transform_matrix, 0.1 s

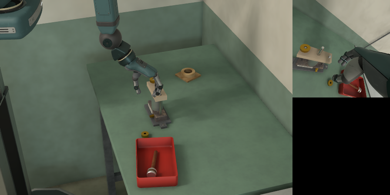R 525 -81 162, -1 0 -100, 98 -21 -1, 42, tips 15 18 125, 24 75 125, 6 76 125. Base. Camera 577 -1511 1090, -3 83 -55, 100 1 -4
matrix: 0.206 0.978 -0.006 0.525 0.978 -0.206 0.003 -0.081 0.002 -0.007 -1.000 0.162; gripper: 0.042; thumb: 0.015 0.018 0.125; index: 0.024 0.075 0.125; middle: 0.006 0.076 0.125
base: 0.000 0.000 0.000

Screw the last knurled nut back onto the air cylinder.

matrix: 0.266 0.964 -0.004 0.518 0.964 -0.266 -0.005 -0.113 -0.006 -0.003 -1.000 0.118; thumb: 0.014 0.018 0.124
